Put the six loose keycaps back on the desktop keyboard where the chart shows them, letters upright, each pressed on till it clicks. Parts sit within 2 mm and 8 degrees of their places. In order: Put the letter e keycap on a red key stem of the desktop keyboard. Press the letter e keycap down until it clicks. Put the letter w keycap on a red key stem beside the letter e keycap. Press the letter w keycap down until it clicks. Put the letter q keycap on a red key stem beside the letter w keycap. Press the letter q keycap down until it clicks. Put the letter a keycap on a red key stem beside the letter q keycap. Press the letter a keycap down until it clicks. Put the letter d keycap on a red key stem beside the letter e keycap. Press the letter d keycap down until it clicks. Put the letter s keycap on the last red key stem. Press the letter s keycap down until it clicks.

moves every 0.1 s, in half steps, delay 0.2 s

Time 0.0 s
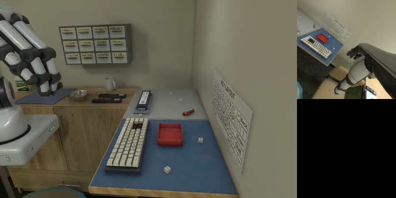C522 R433528341500600500600500498136t521485675i530648677m506649678r482650673l460647646e349470425

hold
B505501500
B518505500
B532508500
B540510500
B539510500
B529508500
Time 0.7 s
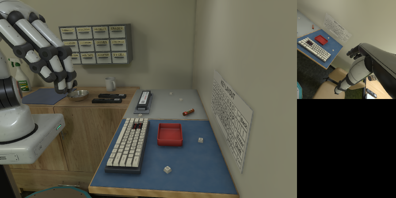C522 R443528343501600500600499498136t521484675i530648677m506649678r482650673l460647646e357470427

B514504500
R494498500
hold
hold
hold
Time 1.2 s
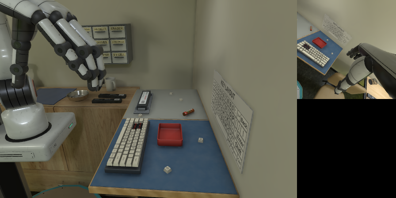C522 R453528345500600500600500498136t521484675i530649677m506649678r482650673l460647646e369470430

hold
hold
hold
R500508500e500510500
R500524500e500526500
R501540502e500538500
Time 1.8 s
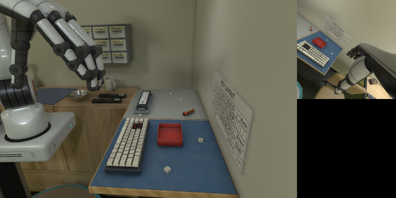C522 R453528345500600500600500498136t521484675i530649677m506649678r482650673l460647646e369470430

R499546502e500542500
R498542501e500542500
R500532500e500540500
R500516500e500524500
hold
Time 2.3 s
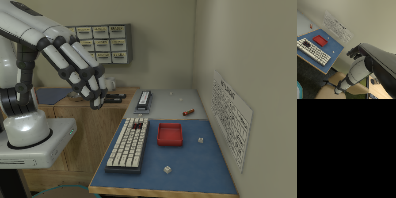C522 R453538346500600501600500498136t521484675i530649677m506649678r482650673l460647646e369480430

hold
hold
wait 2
Ri499500500m500496500
Ri497500500m500472496r500482502l500495503
Ri494500500m501433475r500445491l503462510
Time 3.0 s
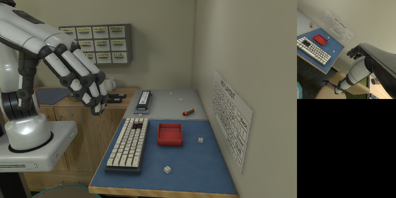C522 R453540345500600500600500498136t521484675i530649677m506649678r482650673l460647646e369483430

Ri493500499m503424442r502415454l509421491
Rm503450437r504432429l510418449
Rm502483459r502472440l505454435
Rr501496473l500492456
Rm500500495r501500494l500504485
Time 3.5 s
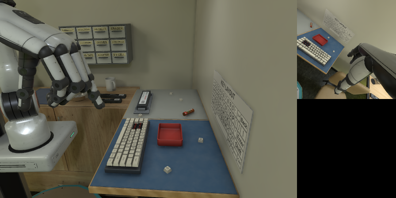C522 R453540345500600500600500498099t521484675i522644678m508564622r484560626l469564633e369483430

Rt500501500i500501500m500500498r501500494l501502493
R512506505500496500500t500506501i500495500l501500496
R530514511500490500500t500511501i500490500
R557530518500484500500t500515501i500488500
R584544527500476500500t500513501i500489500
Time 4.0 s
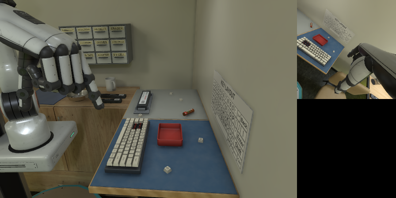C522 R454541346500600500600500499094t522487676i522642678m509562606r486557595l470556585e369483429

R599554531500470500500t500512500i500488500
R604558532499468498500t500512500i500489500
R602564535499470498500t500510500i500489500
R600568533499470496500t500510500i500488494
R595572530501470496500t500509498i500488487
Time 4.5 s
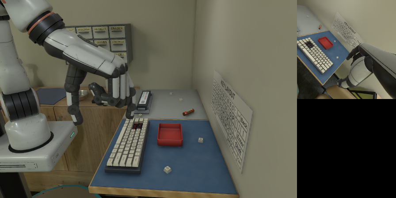C522 R476553353499600500597501522062t522508677i522621678m509562606r486557594l470556585e379484418

R591578530501474496500t500509494i501489480
R586588529499476496500t500509488i502490485
R578594527499476496500t501509484i502490493
R559596519501482496500t500504491i502490499
R541592514501488496500t501506490i501495500
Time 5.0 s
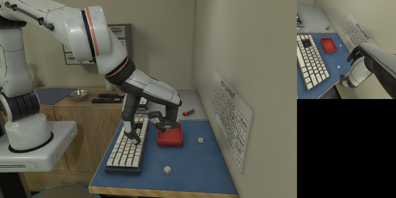C522 R502574361498600500588502547036t522524670i523601658m509562606r486557594l470556585e398490404

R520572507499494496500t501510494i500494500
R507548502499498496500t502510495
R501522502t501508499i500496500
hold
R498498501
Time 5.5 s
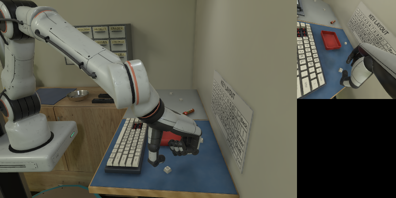C522 R512595364499600500582501557016t524538655i525590657m509562605r486557594l470556585e410497398

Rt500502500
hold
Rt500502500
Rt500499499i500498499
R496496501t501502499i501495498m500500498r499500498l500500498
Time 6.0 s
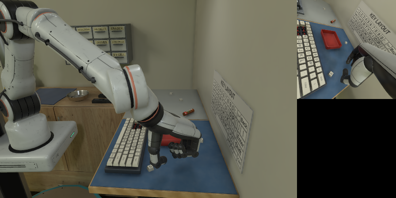C522 R512597364500600500583500556010t524544655i525588657m509562605r486557594l470556585e410497398

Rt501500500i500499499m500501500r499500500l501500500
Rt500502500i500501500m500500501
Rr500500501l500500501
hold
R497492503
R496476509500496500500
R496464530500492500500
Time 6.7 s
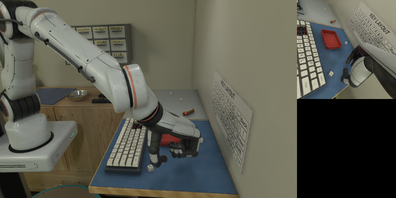C522 R512596364500600500583500556008t524545654i525588656m509561606r486557594l469556585e410497398

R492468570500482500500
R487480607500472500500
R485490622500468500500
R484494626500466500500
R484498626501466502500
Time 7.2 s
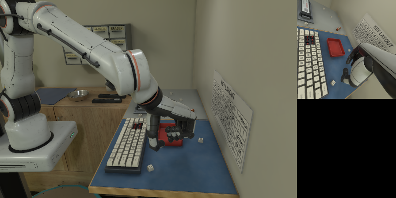C522 R511590378500600500574500567008t524545654i525588656m509561606r486557594l469556585e407494404

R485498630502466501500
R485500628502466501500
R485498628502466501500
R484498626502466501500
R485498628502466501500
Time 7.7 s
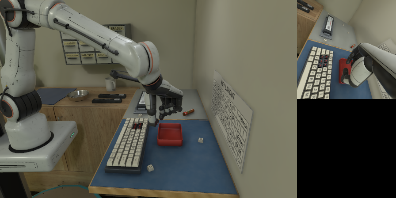C522 R507590413500600499549501587008t524545654i525588656m509561606r486557594l469556585e404490415

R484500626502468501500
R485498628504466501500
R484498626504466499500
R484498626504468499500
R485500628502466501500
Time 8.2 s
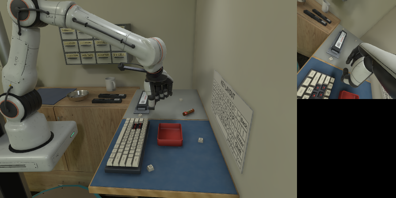C522 R503590448500600499519501598008t524545654i525588656m509561606r486557594l469556585e405490424

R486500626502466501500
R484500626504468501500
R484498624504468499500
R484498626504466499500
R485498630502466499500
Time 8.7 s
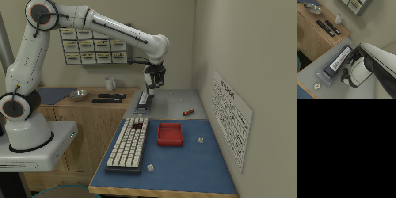C522 R499590483500600499487501599008t524545654i525588656m509561606r486557594l469556585e412493434

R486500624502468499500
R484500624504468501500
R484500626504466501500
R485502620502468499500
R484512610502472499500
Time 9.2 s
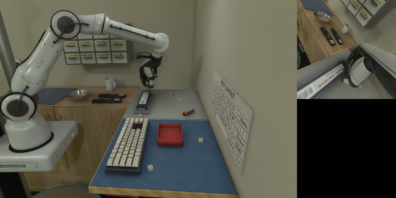C522 R495590517500600499456501590008t524546654i525588656m509561606r486557594l469556585e422503450

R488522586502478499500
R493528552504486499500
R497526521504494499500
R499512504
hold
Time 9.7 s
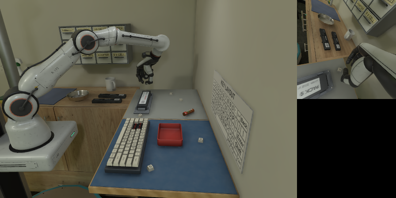C522 R492594544500600499436501577008t524546654i525588656m509561606r486557594l469556585e431520466

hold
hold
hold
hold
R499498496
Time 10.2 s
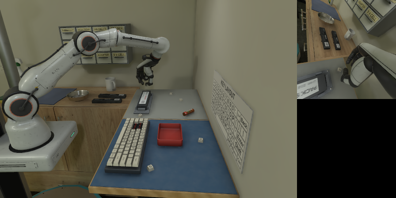C522 R492596545500600500436500576008t524546654i525588656m509561606r486557594l469556585e432520466

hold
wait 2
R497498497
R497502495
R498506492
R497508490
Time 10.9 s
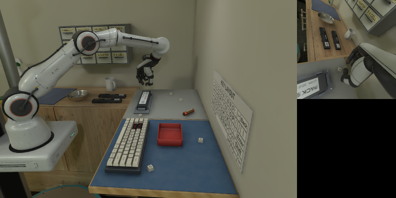C522 R492596544500600500436500577008t524546654i525588656m509561606r486557594l469556585e431520466

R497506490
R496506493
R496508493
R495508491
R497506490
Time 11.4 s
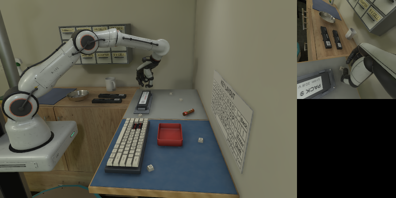C522 R492599542500600500436500577008t524546654i525588656m509561606r486557594l469556585e431519465

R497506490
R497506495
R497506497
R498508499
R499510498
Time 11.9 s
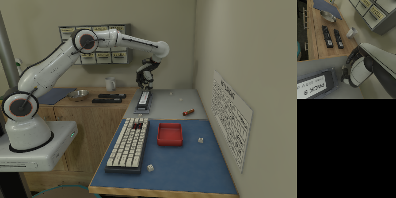C522 R491601541500600500436500577008t524546654i525588656m509561606r486557594l469556585e431518464

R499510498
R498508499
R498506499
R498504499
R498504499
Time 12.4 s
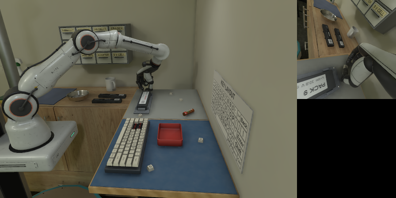C522 R491604541500600500436500577008t524546654i525588656m509561606r486557594l469556585e431519465

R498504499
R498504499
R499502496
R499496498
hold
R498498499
